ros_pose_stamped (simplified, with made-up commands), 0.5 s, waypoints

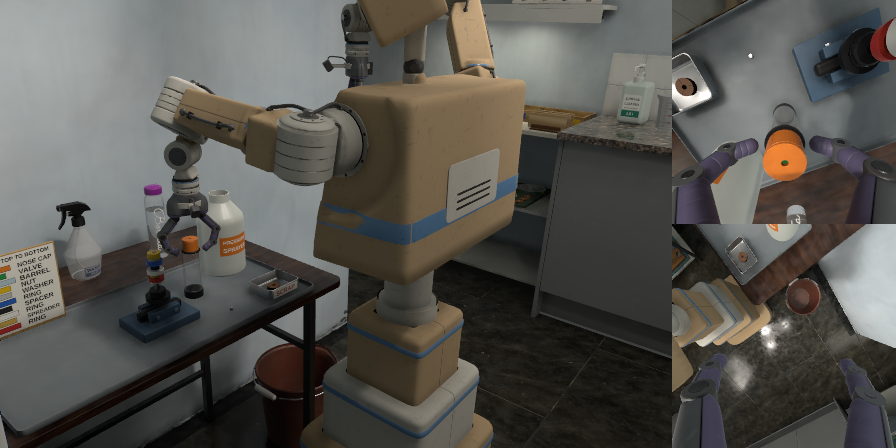R 355 -256 401, 0 0 -100, 79 -61 0, 126, tips 0 -74 146, 0 74 147. L 488 181 117, -1 0 -100, 36 93 0, 53, tips 0 35 134, 0 -35 134. Base. Camera -536 884 645, 60 -72 -35, -76 -64 2
right_pose: {position: {x: 0.3554, y: -0.2556, z: 0.4010}, orientation: {x: -0.897, y: -0.443, z: -0.001, w: 0.001}}
right_gripper: {position: 0.1261}
right_thumb: {thumb_x: 0.0000, thumb_y: -0.0744, thumb_z: 0.1461}
right_index: {index_x: 0.0000, index_y: 0.0737, index_z: 0.1467}
left_pose: {position: {x: 0.4877, y: 0.1809, z: 0.1166}, orientation: {x: -0.181, y: -0.984, z: -0.001, w: 0.005}}
left_gripper: {position: 0.0535}
left_thumb: {thumb_x: 0.0000, thumb_y: 0.0351, thumb_z: 0.1339}
left_index: {index_x: 0.0000, index_y: -0.0350, index_z: 0.1345}
base: {forward: 0.0000, left: 0.0000, turn_left: 0.000}

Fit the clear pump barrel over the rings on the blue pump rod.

right_pose: {position: {x: 0.3552, y: -0.2559, z: 0.4010}, orientation: {x: -0.897, y: -0.443, z: -0.001, w: 0.001}}
right_index: {index_x: 0.0000, index_y: 0.0736, index_z: 0.1468}
left_pose: {position: {x: 0.4874, y: 0.1808, z: 0.0887}, orientation: {x: -0.181, y: -0.984, z: -0.001, w: 0.003}}
left_gripper: {position: 0.0539}
left_thumb: {thumb_x: 0.0000, thumb_y: 0.0356, thumb_z: 0.1339}
left_index: {index_x: 0.0000, index_y: -0.0358, index_z: 0.1345}
base: {forward: 0.0001, left: 0.0000, turn_left: 0.000}
